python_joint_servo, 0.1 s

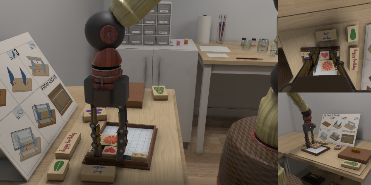R joints -23 12 18 102 0 48 -64, 516 211 848, 0 0 -100, 100 -5 0, 43. Torso joints 47. Camera 388 786 1216, 9 -93 -36, -99 -11 1
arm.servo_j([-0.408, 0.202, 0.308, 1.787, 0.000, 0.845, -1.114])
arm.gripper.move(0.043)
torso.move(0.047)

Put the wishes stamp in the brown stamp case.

arm.gripper.move(0.049)
